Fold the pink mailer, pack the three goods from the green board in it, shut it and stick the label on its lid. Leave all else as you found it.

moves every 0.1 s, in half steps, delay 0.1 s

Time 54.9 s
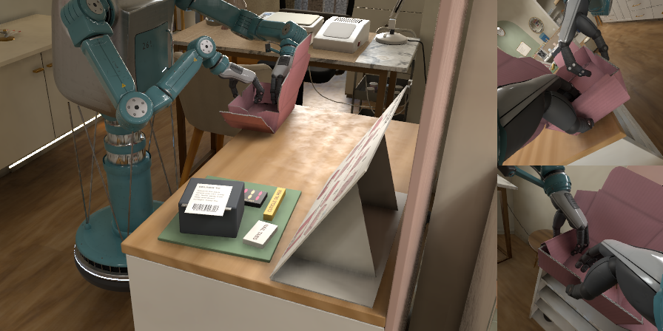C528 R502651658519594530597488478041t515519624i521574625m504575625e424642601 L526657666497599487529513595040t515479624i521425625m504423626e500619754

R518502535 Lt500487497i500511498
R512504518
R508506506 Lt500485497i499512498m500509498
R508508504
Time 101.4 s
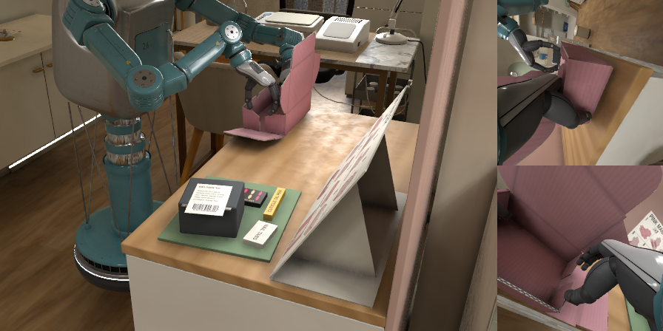C528 R511645617501600500586500450055t514511624i521582625m504579625e435619585 L542657661548581467549507587006t518466624i521445625m503445625e497623758

Rt502512499m500499499
Rt501493501i501507501m500505501
Rt501488502i501508501
Rt501486502
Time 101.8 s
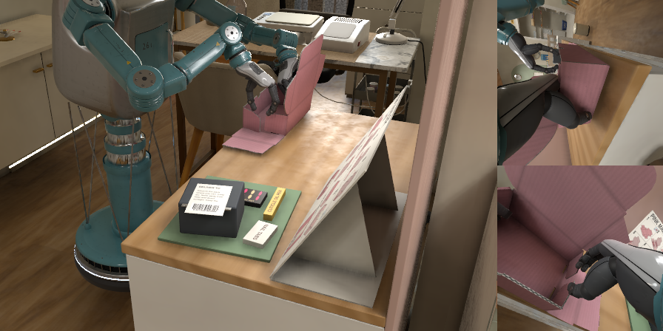C528 R511645617500600500587500450038t515523623i521574625m504577624e435620585 L542657661552578465549506587006t518466624i521445625m503445625e496624759

Rt501485501
Rt501485501
R500500500500500500500t501484501
Rt501483501
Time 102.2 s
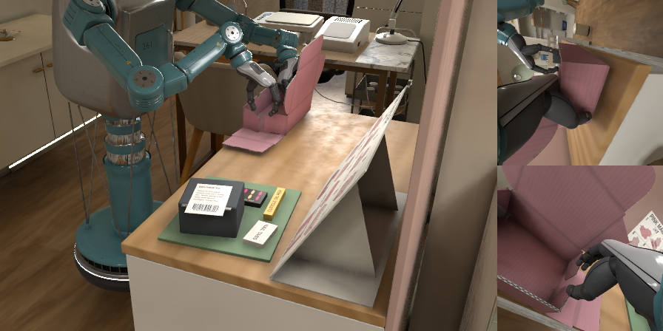C528 R511645617500600500586500450048t515517624i521580625m504580625e436619585 L542657661552578465549506587006t518466624i521445625m503444625e496624759

Rt502489500
hold
Rt503498500
Rt500506500
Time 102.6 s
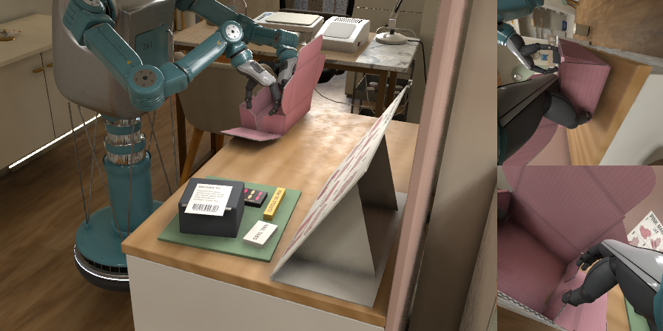C528 R511645617500600500586500450062t516504625i521580625m504580625e436619585 L542657661552578465549506587006t518466624i521445625m503444625e496624759

Rt499509500
Rt499508500
Rt499505500
R500494500t499495500i500507500m500507500 L500502500
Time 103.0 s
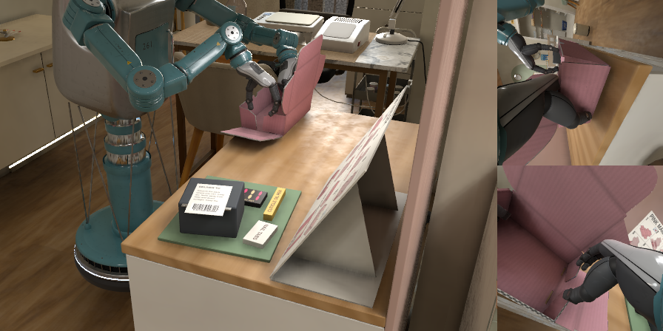C528 R511645617501600500586500450054t516511625i521580625m504580625e435620585 L542657661552578465549506587006t518466624i521445625m503444625e496624759

R500480500t500488500i500513500m500513500 L500504500
R495476494511498494500t500483500i500517500m500517500 L500506500
R484488480531496485500t500483499i500514500m500518500 L500508500
R473498467547496475500t500487498i500510499m500514499 L500508500
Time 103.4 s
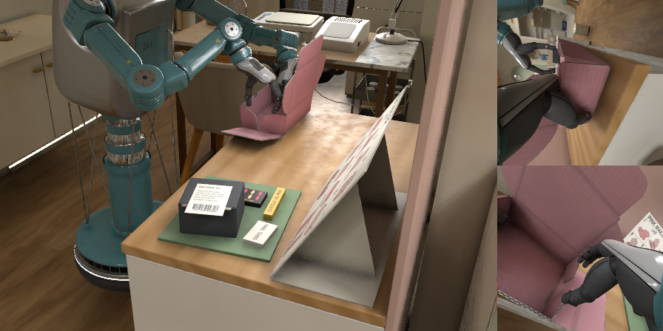C528 R511642617502600503587499450077t515501625i521593626m504593626e435619584 L542658661552578465549506587006t518466624i521445625m503444625e496624759

R470502463553496473500i500506499 L499508498
R473506470554494471500i500505499m500503500 L500506500
R481514477554494471500 L500508500
R495524484554494471500 L500510500
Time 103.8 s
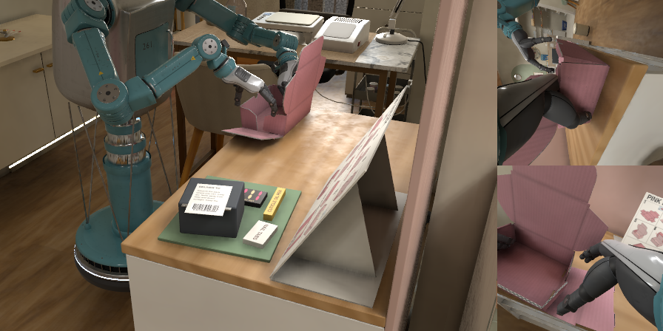C528 R506642611522587543589500454096t515488623i522606624m504607625e407627573 L542659661552578465549506587006t518466624i521445625m503445625e496624759

R508534494554494474500e436526503
R513538500551496477500e458524511
R514530501539498481500
R508520501525500487500
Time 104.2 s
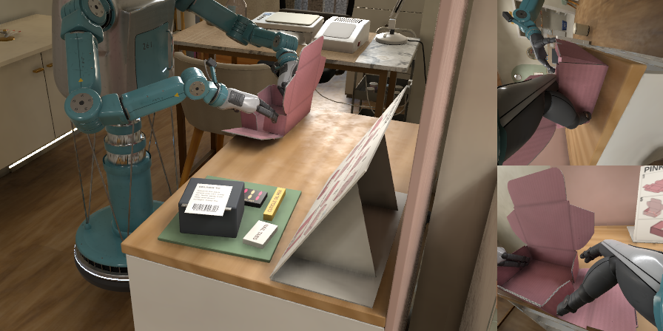C528 R507648611534560572591500458096t515488623i522606624m504606626e397632575 L542659661552577465549506587006t517466624i521445625m503445625e496625759

hold
R503504500503500497500
hold
hold
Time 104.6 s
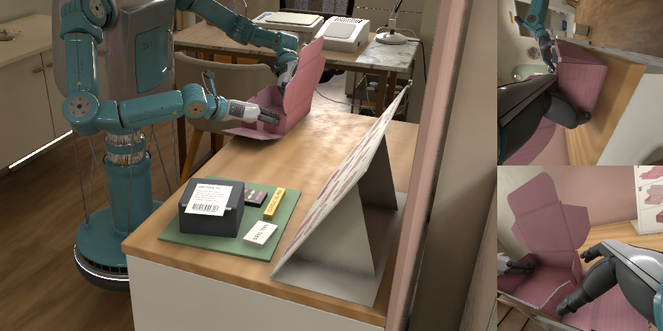C528 R508649611536553577591499458096t515488623i522606624m504606626e397634576 L542659661552577465549506587006t517466624i521445625m503445625e496625759

hold
Rt500499500i500501500
R500500500t500494498i500507497m500504498
Rt500487493i499514492m500512493
R500500500t501481488i499519488m500515490
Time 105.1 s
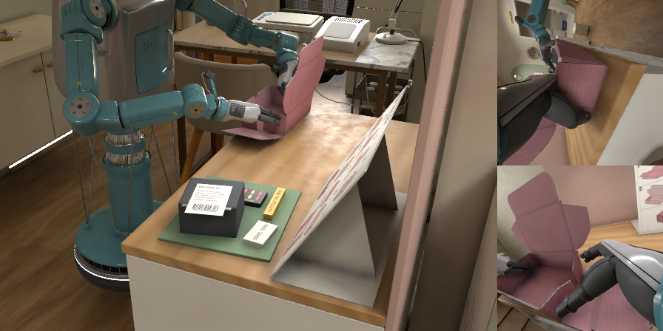C528 R508649611536553577591499458096t515481621i521611622m504611623e397634576 L542660661552578465549506587006t517466624i521445625m503445625e496625759

Rt502483487i500518487m500515488
Rt501489490i500513489m500510491
Ri501508491m500509492
Rt497498498i500503495m500506496
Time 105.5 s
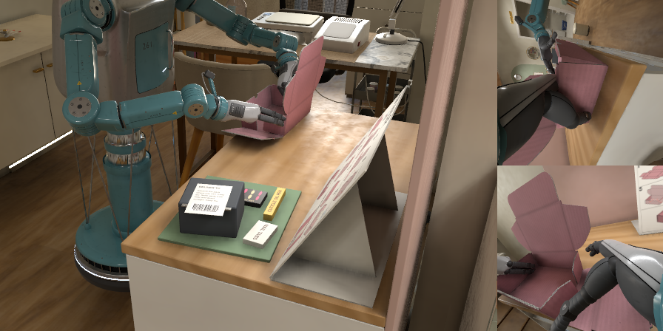C528 R508649611536553577591499458096t516465607i521629609m504627610e397634576 L542660661552578465549506587006t517466624i521445625m503445625e496625759

Rt499499499
R503504503503500500500 L500504500499500498500
R507510512506500498500 L500504500498500494500
R514516520510498497500 L503504500495500491500
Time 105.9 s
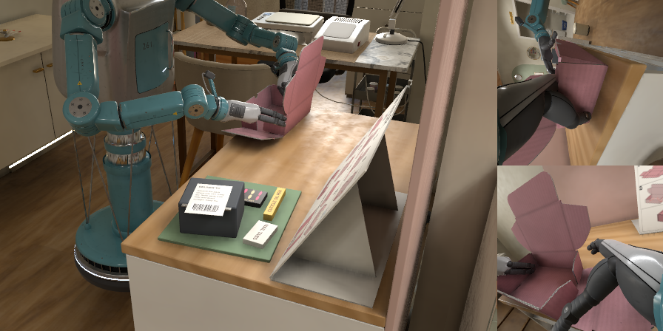C528 R509650612537551578591500458096t515464607i521629607m504630608e397634577 L542659661554576464549506587006t517466624i521445625m503445625e495625760

R515518521510498497500 L503502500495500491500
R514514520507500496500 L503502500496500488500
R511510520504500499500 L503504500494500487500
R508506516 L503504500494500489500
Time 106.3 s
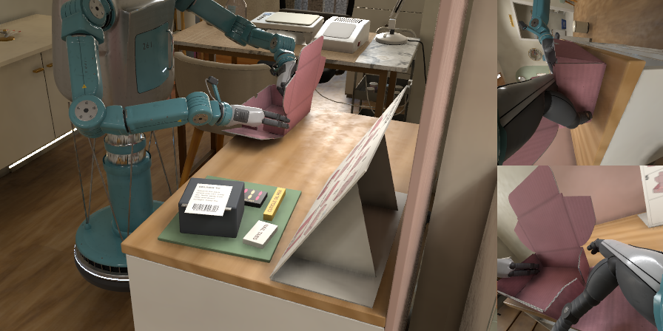C528 R511653616537546581591500459096t516464607i521629607m504630608e399637580 L542659661558572462549506587006t519466624i521445625m503445625e494626761

R510504515
R507504512
R504502507
hold
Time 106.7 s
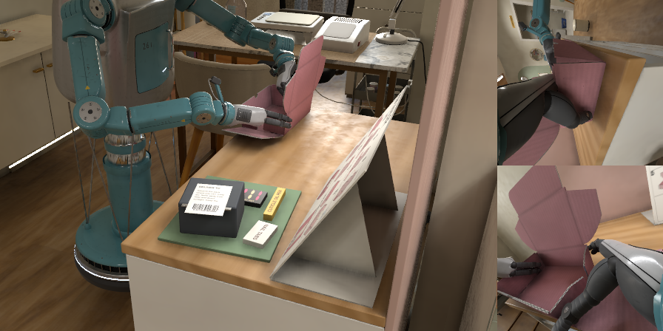C528 R513653619537546581591500459096t516464607i521629607m504630608e401638582 L543658661559571461549506587006t519466624i521445625m503445625e494626761

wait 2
Rt500505505i500495505m500494505
R501500502t500511509i500490509m500489509
R503500503t500505505i500499501m500500499
R502500506t500501500i500498500m500502497
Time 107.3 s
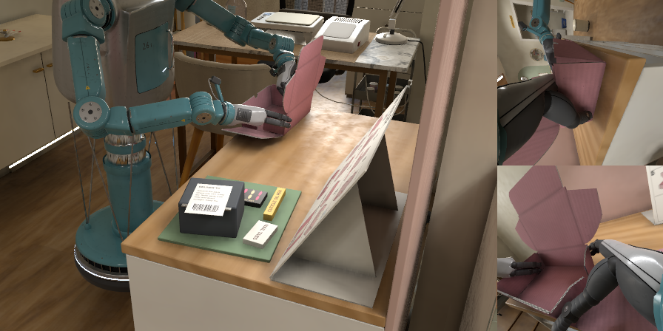C528 R513653619537546581591500458096t515469612i520626611m504624614e401638582 L543658661559571461549506587006t519466624i521445625m503445625e494626761

Rt500504501i500497500m500502497
Rt501501499i501499500m500501499
Rt501503501i501497502m500498501
hold
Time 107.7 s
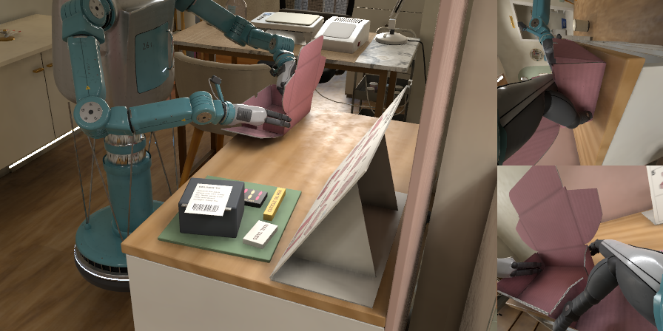C528 R513653620537546581591500459096t515469610i521627609m504627610e401638582 L543658661560570461549506587006t519466624i521445625m503445625e494626761

hold
Ri500497502
Rt495501502i503497503m500497503
Rt495502503
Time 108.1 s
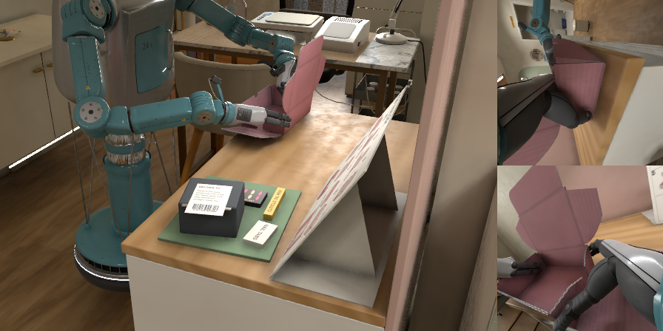C528 R513653620537546581591500459096t514469610i521627610m504625612e401638582 L543658661559570461549506587006t519466624i521445625m503445625e494626761

Rm500497504
Rt500501502m500497503
Rt502502502m500497503
R501502504i500497502m500497503 L500508500499500496500
Rt501502502
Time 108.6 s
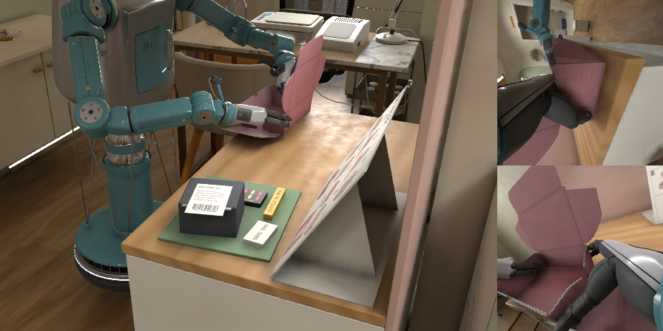C528 R513653619537546581591500458096t512469612i523626611m504622616e401638582 L543658661560570461549506587006t519466624i521445625m503445625e494626761

hold
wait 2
Rt500501500i501503497m500508496
Rt500500499i503504497
Rt501500500i505507495m501508496
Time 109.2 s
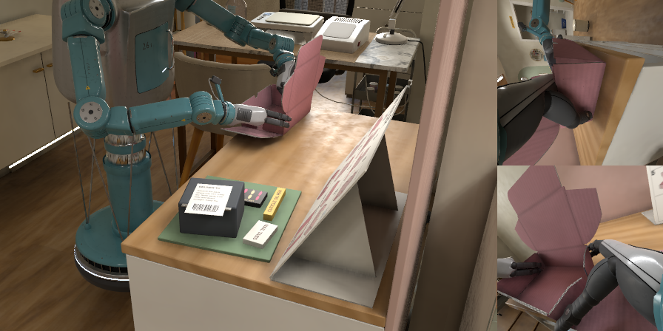C528 R513653620537546581591501459096t511469613i522627609m504626615e401639582 L543658661560570461549506587006t519466624i521445625m503445625e494626762

Rt500500501i506507495m500508496
Rt501500501i502507495
Ri499505495m500505497
Ri498503496m500504498
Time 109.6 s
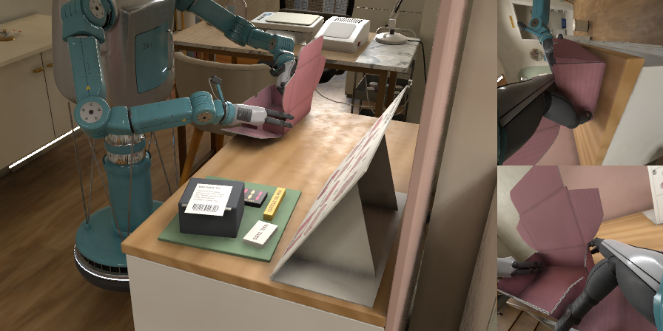C528 R513653620536546581591500459096t510469613i527636603m504635611e401639582 L543659661560570461549506587006t519466624i521445625m503445625e494626761

Ri498503496m500503499
Ri499504495
Rm500502499
Rm500502499
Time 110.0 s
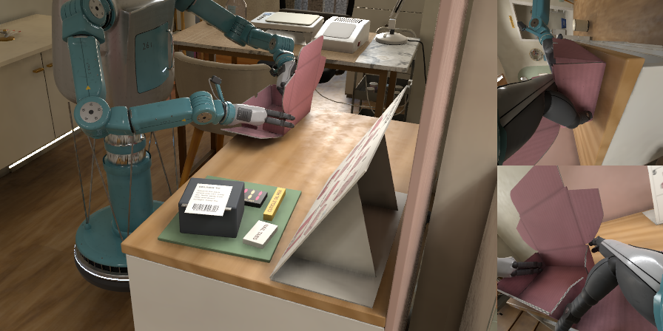C528 R513653620536546581591500459096t510469613i525640598m504639609e401639582 L543659661560570462549506587006t519466624i521445625m503445625e494626761

Rm500502499
Rm500502500
R495500504501502502500m500502499
R489500506503502503500m500502499
R487500506502500506500m500503499
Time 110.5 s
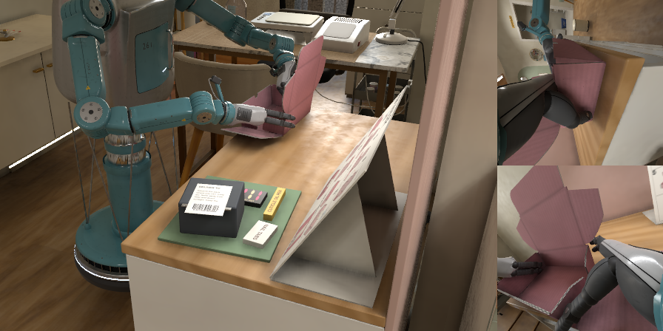C528 R512653620536545581591501458096t511469613i525641596m504642608e400639582 L543659661560570461549506587006t519466624i521445625m503445625e494626761

R488500504502500506500m500502499
R491500502i500498503m500499502
Rm500498503
Ri501498503m500498503
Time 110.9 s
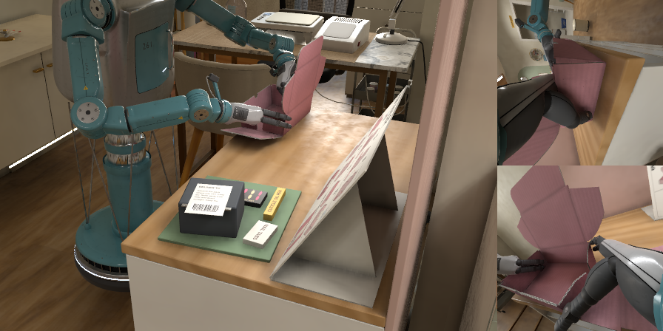C528 R510653621535545582591504458096t511469613i525641597m504644607e399639582 L543659661560570462549506587006t519466624i521445625m503445625e494626761

Ri501498504m500499502
Rt492504501i501498503m500501500
Rt490512505i501498503m500502499
Ri501498503m500502499
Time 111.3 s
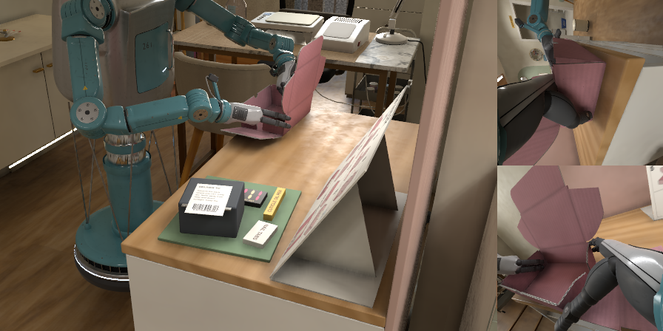C528 R510653621535545582591504458096t507471614i526639601m504643610e399639582 L543658661560570461549506587006t519466624i521445625m503445625e494626761

Ri501498503m500502498
Rt498503502i501499502m500502499
Rt498502501i501501499m500502499
Rt498502501i500503497
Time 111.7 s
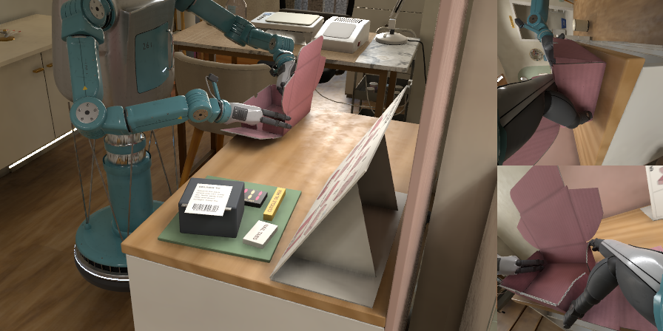C528 R510653621536545582591504458096t501481618i527640601m504646608e399639582 L543659661560570461549506587006t519466624i521445625m503445625e494626761

Rm500502498
Ri500502497m500503498
Ri500502497
hold
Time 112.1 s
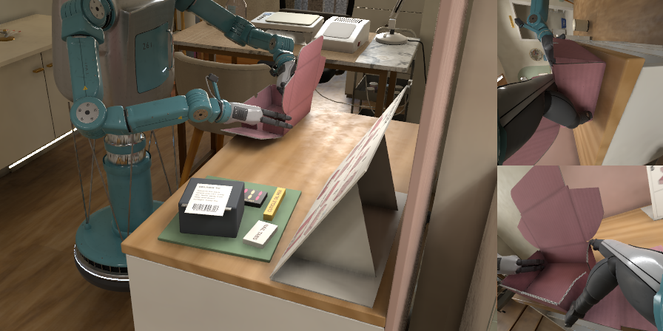C528 R510653621535545582591504458096t499482619i526643598m504649606e399639582 L543659661560570462549506587006t519466624i521445625m503445625e494626761

Rt498501500
Rt497502500
R501500502501500502500t497503500
R501494502504500507500t499502500
R501490502506502513500t501500500
R501488504508502516500t502497499
R501486504510502515500t502494498
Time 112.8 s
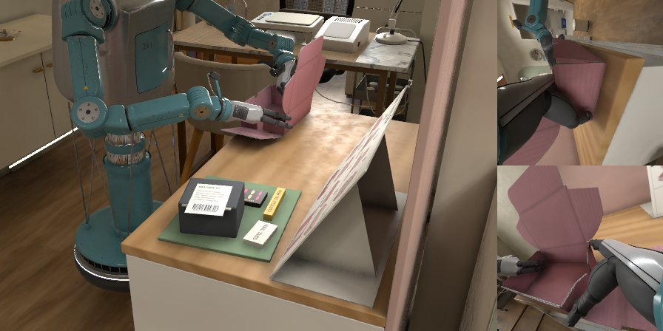C528 R510652621534545583590510458096t496484618i526642599m504650606e400638581 L543659661560570462549506587006t519466624i521445625m503445625e494626761

Rt502492497
R501498502501500504500t501495498
Rt500501501
Rt500505503i501503497
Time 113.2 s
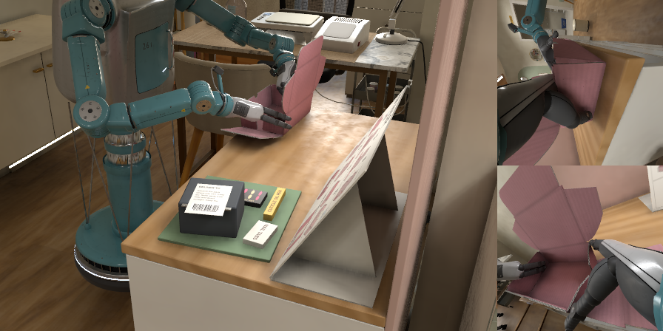C528 R510650622531544584589519457096t498477615i526642599m504650606e402637581 L543658661560570461549506587006t519466624i521445625m503445625e494626761

Rt501505503
Ri501502497
Rt501504502 L500500500500500500500
Rt502504502i500498502
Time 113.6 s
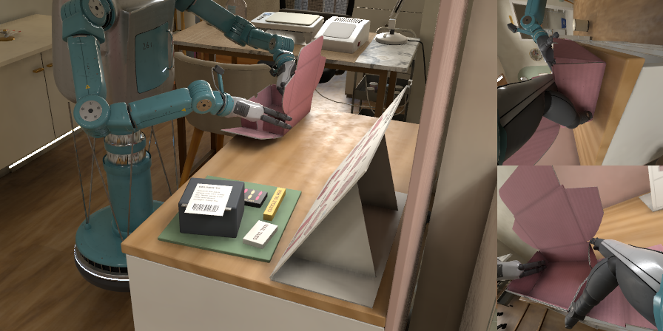C528 R510650622531544584589519458096t499481618i527645596m504650606e402637581 L543659661560570462549506587006t519466624i521445625m503445625e494626761

Rt501504502i499497504
Rt501505502
Rt500506502
Rt500508503i500499500m500497502
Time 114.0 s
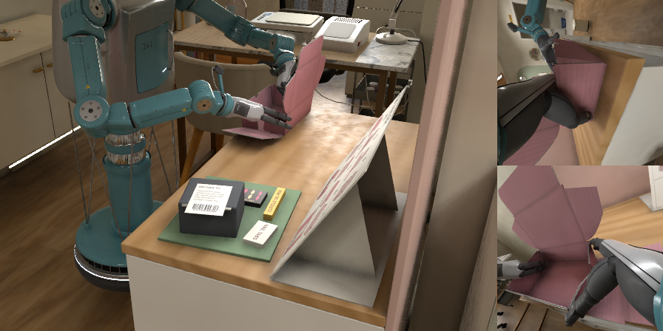C528 R510650622531544584589519458096t499484619i526643598m504650606e402637581 L543658661559571462549506587006t519466624i521445625m504445625e494626761

Rt501508503i499494506m500493507 Lt499495499
Rm500493506 Li500501500
Rt502505502m500492506
Rt502505502m500492506
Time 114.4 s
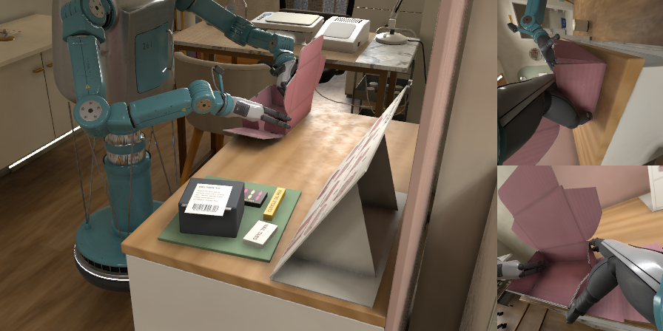C528 R510650622531544584589519458096t499487620i526641600m504644611e402637581 L543658661559571462549506587007t519467624i521445625m504445625e494626761

Rm500492506
Ri500498503m500492506
Rt501506502
hold
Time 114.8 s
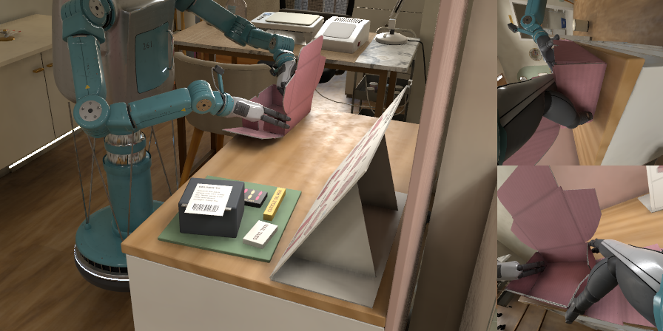C528 R510650621532544584588518457096t500486620i525639602m504641614e402637581 L543658661559571462549506587007t519467624i521445625m504445625e494626761

hold
Rt497503501i501500500m501498501
Rt494503500i499494506m501492506
hold
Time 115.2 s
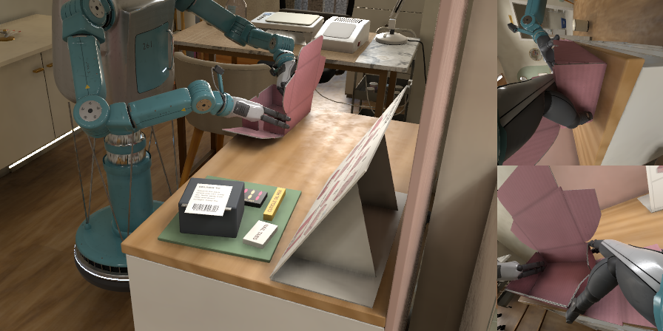C528 R510650621532544584588518457096t497487620i525639602m504640614e401637581 L543658661559571462549506587007t519467624i521445625m504445625e494626761

Rt498503500m500492505
Rt501504502i500498502m500495503
Rt502502502m500497502
Rt502501501m500496502
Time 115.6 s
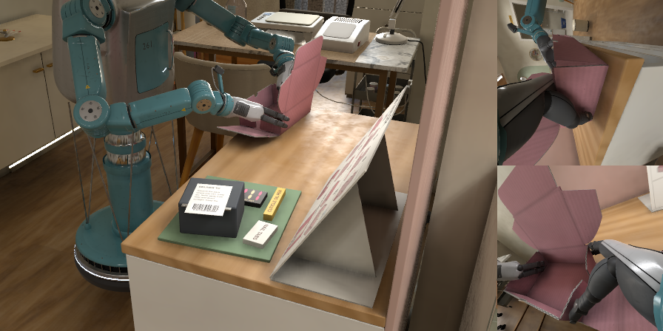C528 R510650622531544584588518457096t494489620i524635606m504633619e402637581 L543659661560571462549506587007t518467624i521446625m504445625e494626762

hold
hold
hold
Rt499502500i500498502m500498501
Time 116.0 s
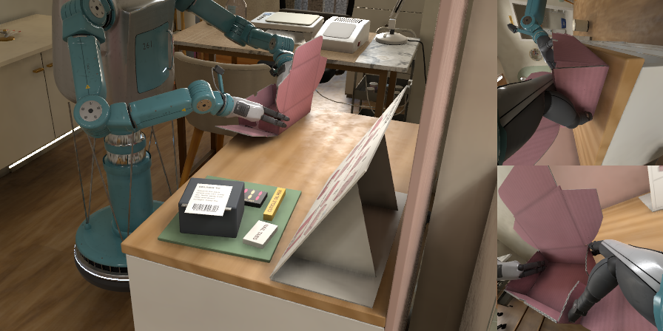C528 R510650622531544584589519457096t495489620i524635606m504630620e402637581 L543659661560570462549506587007t518467624i521446625m504445625e494626761

R497494490t498503500i500497503
R493484469t497503500i500496503
R489478455i500497503
R488476450
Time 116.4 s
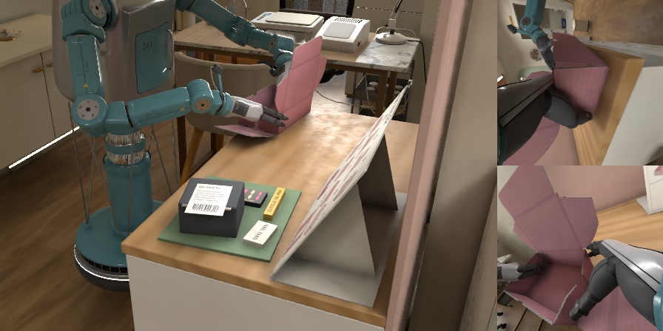C528 R509648618531544584589519458096t493491620i524631609m504628621e401636579 L543659661560570462549506587007t518467624i521445625m503445625e494626761

R492484468
hold
hold
R500500500
Rt502499500i499498501
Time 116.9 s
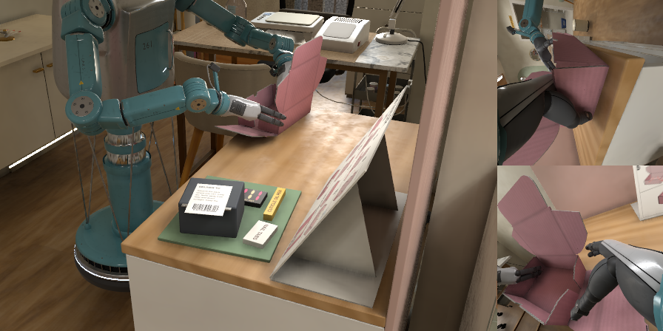C528 R507645612531544584589519458096t492492620i524630610m504628621e399633576 L543659661560570462549506587007t518467624i521445625m503445625e494626761

Rt507498502i499492506m500495502
Rt509498502i498485510m500488504
Rt514498503i498482511m500484504
Rt511498502i499487507m500484502
Rt511498501i499490505
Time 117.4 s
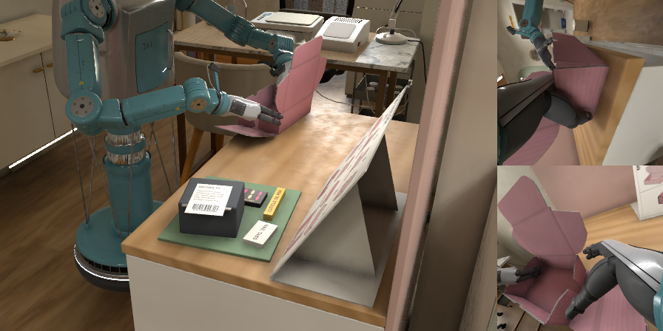C528 R507645612531544584589519458096t505490622i522613621m504614625e399633576 L543659661560570462549506587007t518467624i521445625m503445625e494626761

Rt508498500
hold
Rt503501500i500496501m500498500
R494492505492500499500t501506501i500489501m500493500
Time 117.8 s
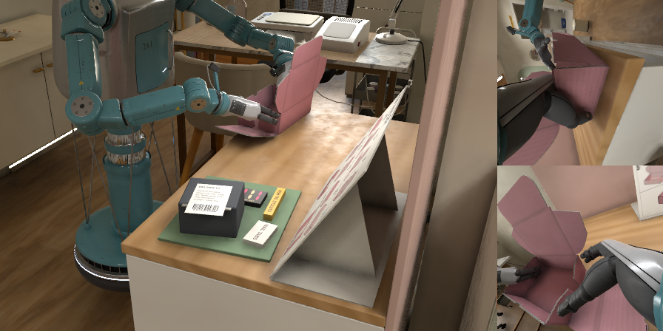C528 R507645612531544584589519458096t514488623i521606624m504607625e399633576 L543659661560570462549506587007t518467624i521445625m503445625e494626761

R483482514479498499500t500512501i500484501m500488500
R469468522464498501500t500515501i500487500m500488500
R460458530452498501500t500514501i500488500m500488500
R460458540445498499500t500512500i500494500m500488500
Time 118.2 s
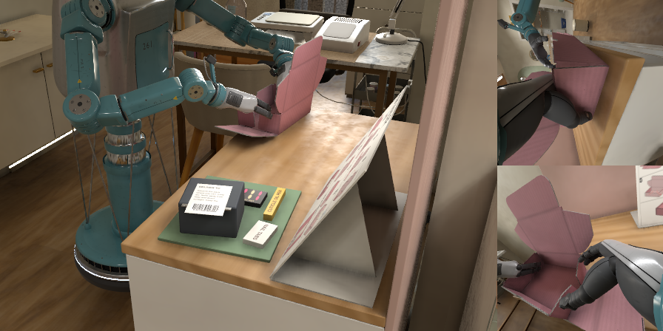C528 R504642615530556577589512456079t515499624i521590625m504596625e398631574 L543659661560570462549506587007t518467624i521445625m503445625e494626761

R468464547445498499500t500506500i500494500m500490500
R488480561448500503500t500504500m500495500
R511496576453502505500t500504500i500496500m500499500
R525506588455502505500t500499500i500499500m500499500
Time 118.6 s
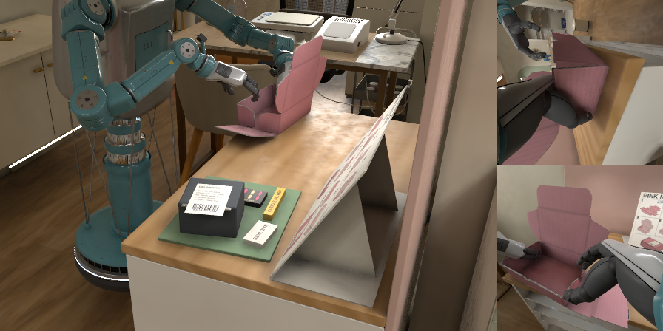C528 R497636624530582549589495455058t515510624i521582625m504583625e406629574 L543658661560570462549506587007t518467624i521445625m503445625e494626761

R529512590455504505500t500503500i500498500m500498500
R531518586462508508500t500501500i500501500
R533526579472510507500t500501500m500499500e587496584
R537536573484512508500e567496582
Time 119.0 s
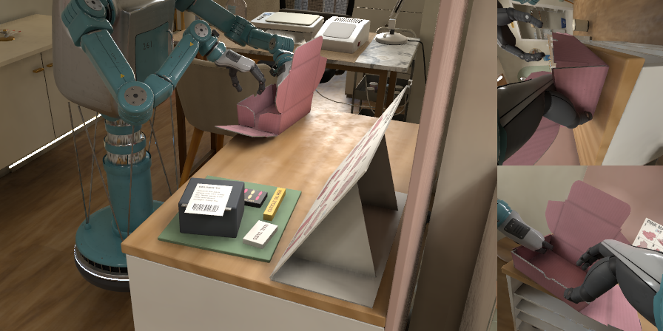C528 R504639644526595518588485454054t515512624i521581625m504582625e434630594 L543659661560570462549506587007t518467624i521445625m503445625e494626761

R540544565492516509500e550502580
R537536542
R529520510500498500500
R525510490500490500500
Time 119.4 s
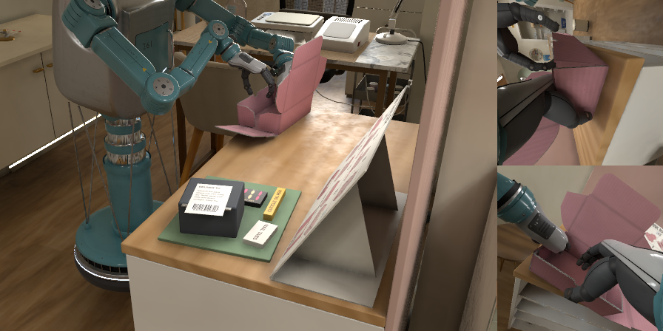C528 R511647654522597510584486448055t515512624i521582625m504582625e441631606 L543659661560570462549506587007t518467624i521445625m503445625e494626761

R523508484500488500500
R516504492
R506502498502496499500
R502500499
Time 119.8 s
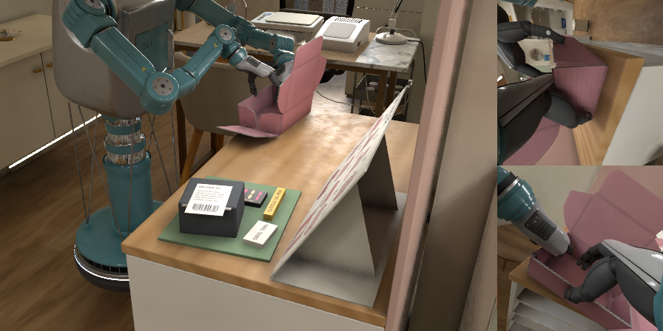C528 R516648652522597512588486454056t515511624i521582625m504582625e441630603 L543659661560570462549506587007t518467624i521445625m503445625e494626761

hold
hold
Rt501502500 L499502498
L499504498
R502500499t501503500 L498506501
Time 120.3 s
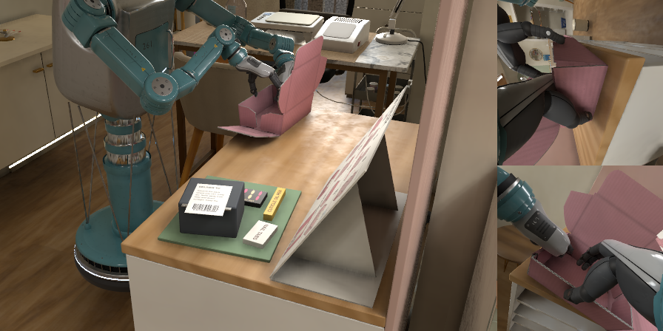C528 R516648652522597512588486455056t515510624i521582625m504582625e440630603 L543659661560570462549506587007t518467624i521445625m503445625e494626761

R506500498 L498508501
R507500496
R507500496 L500508500
R509500495t501505500
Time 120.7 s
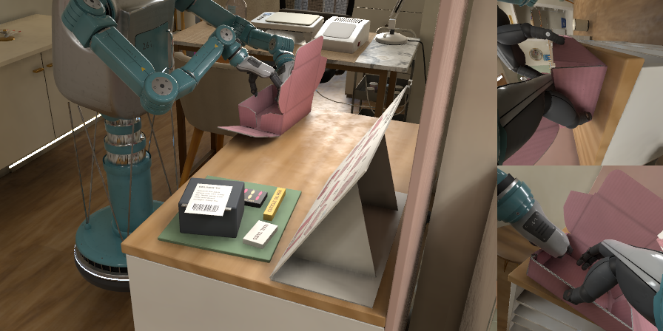C528 R517648652522597512588486455058t515509624i521582625m504582625e441630603 L543659661560571462549506587007t517467624i521445625m503445625e494626761

R511500494t501506500
Rt501507500 L498508501
hold
Rt501508500
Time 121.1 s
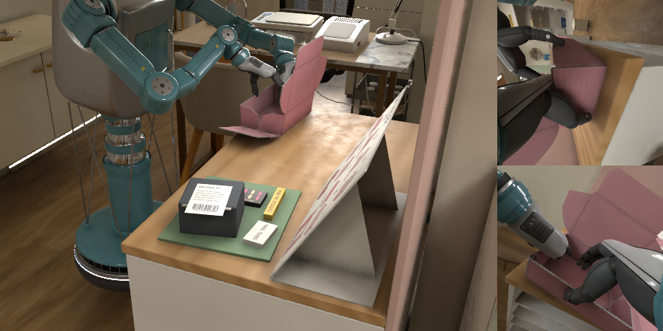C528 R518648651522597513588486455058t515509624i521582625m504582625e441629603 L543659661560571462549506587007t517467624i521446625m504445625e494626761

Rt501509500
hold
Rt502510500 L498510501497502497500
R506500498 L498514501496502495500
Rt502510500 L498518501496502495500
